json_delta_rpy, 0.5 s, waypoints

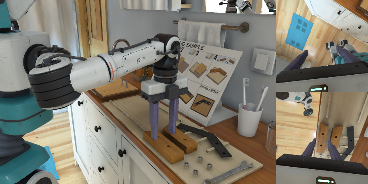R 92 -594 71, 0 0 -100, 82 -58 0, 53. L 290 300 223, 0 -1 -100, 0 -100 1, 128. Base. Camera -497 -796 439, 84 41 -36, 43 -90 -1

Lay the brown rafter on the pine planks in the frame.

{"right": {"position": {"x": 0.7, "y": 0.1, "z": -36.2}, "rotation": {"roll": -0.1, "pitch": 0.0, "yaw": 0.0}}, "left": {"position": {"x": 0.0, "y": 0.0, "z": 0.1}}}
